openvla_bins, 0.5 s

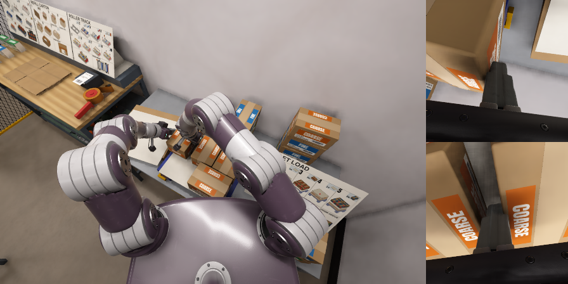R -92 -3 890, 7 30 95, -88 -44 20, 0. L -209 -56 926, 46 -3 89, -81 -43 41, 0. Base. Head 0 58. Camera 943, 0 -53 -85

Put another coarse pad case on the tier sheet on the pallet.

128 128 130 127 127 128 0 127 129 132 128 129 128 0 128 128 128 128 128
